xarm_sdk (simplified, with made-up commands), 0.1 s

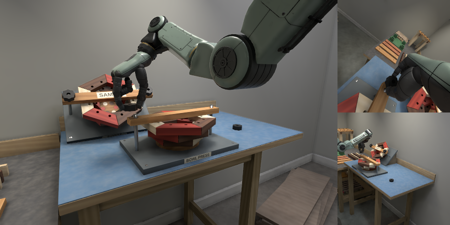R 431 469 180, 0 1 -100, -64 77 1, 20, tips 21 29 148, 21 83 150, 8 54 76, -13 52 68. Base. Camera -120 251 281, 96 17 -22, 17 -99 -1
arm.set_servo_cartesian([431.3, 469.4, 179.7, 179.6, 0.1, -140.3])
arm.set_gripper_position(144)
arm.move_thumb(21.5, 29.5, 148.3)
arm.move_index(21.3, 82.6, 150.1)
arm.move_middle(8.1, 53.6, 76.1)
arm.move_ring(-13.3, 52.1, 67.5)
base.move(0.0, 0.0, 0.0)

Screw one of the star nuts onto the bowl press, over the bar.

arm.set_servo_cartesian([440.4, 460.2, 175.6, 179.9, -0.1, -141.3])
arm.set_gripper_position(33)
arm.move_thumb(25.7, 70.2, 132.8)
arm.move_index(26.8, 43.8, 134.5)
arm.move_middle(8.1, 52.9, 76.7)
arm.move_ring(-13.3, 52.2, 67.6)
base.move(-0.1, 0.0, 0.0)
